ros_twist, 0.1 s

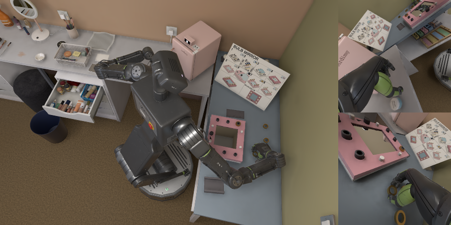R 449 -402 16, 0 4 -100, 34 94 3, 26, tips 16 25 124, 23 67 126, 6 66 125, -10 40 61, -21 40 55. L 254 339 137, -1 0 -100, -78 63 0, 37, tips 15 -12 124, 15 -82 125, 6 -44 74, -9 -41 66, -21 -39 60. Base. Camera -281 -530 1441, 27 41 -87, 84 -55 0

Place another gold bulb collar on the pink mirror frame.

right_twist: {linear: {x: -0.022, y: 0.010, z: 0.072}, angular: {x: 0.00, y: 0.01, z: -0.22}}
right_gripper: {position: 0.011}
right_thumb: {thumb_x: 0.000, thumb_y: 0.000, thumb_z: 0.000}
right_index: {index_x: 0.000, index_y: 0.000, index_z: 0.000}
right_middle: {middle_x: 0.000, middle_y: 0.000, middle_z: 0.000}
right_ring: {ring_x: 0.001, ring_y: 0.005, ring_z: -0.015}
right_little: {little_x: -0.004, little_y: -0.002, little_z: -0.010}
left_twist: {linear: {x: 0.003, y: -0.001, z: -0.001}, angular: {x: 0.00, y: 0.00, z: 0.00}}
left_gripper: {position: 0.036}
left_thumb: {thumb_x: 0.000, thumb_y: 0.000, thumb_z: 0.000}
left_index: {index_x: 0.000, index_y: 0.000, index_z: 0.000}
left_middle: {middle_x: 0.000, middle_y: 0.000, middle_z: 0.000}
left_ring: {ring_x: 0.000, ring_y: 0.000, ring_z: 0.000}
left_little: {little_x: 0.000, little_y: 0.000, little_z: 0.000}
cmd_vel: {linear: {x: 0.000, y: 0.000}, angular: {z: 0.00}}
